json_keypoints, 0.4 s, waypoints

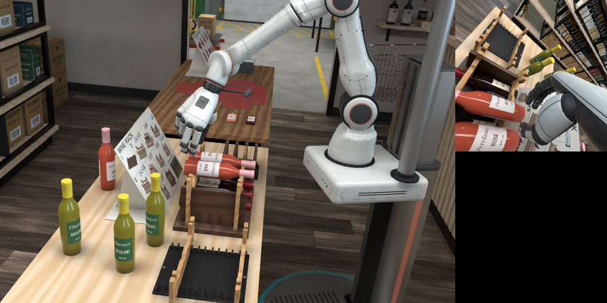R 578 -104 243, 10 -32 -94, 59 78 -21, 46, tips 22 33 176, 34 100 178, 9 100 178, -14 57 94, -30 55 84. Base. Camera 796 1380 897, -20 -89 -41, -98 19 6
{"arm": {"points": [566.4, -65.2, 355.6, 559.0, -129.8, 249.5, 597.9, -78.3, 235.9], "thumb": [21.6, 32.6, 176.3], "index": [33.7, 99.7, 177.8], "middle": [8.9, 100.1, 178.0], "ring": [-14.1, 57.1, 93.6], "little": [-29.9, 55.2, 84.5]}, "base": [0.0, 0.0, 0.000]}

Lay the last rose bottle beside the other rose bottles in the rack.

{"arm": {"points": [633.8, -136.5, 389.6, 610.2, -168.0, 271.5, 665.4, -131.9, 269.3], "thumb": [21.7, 32.8, 177.0], "index": [33.7, 100.1, 178.5], "middle": [8.9, 100.1, 178.4], "ring": [-15.1, 57.1, 93.6], "little": [-29.9, 56.2, 84.5]}}
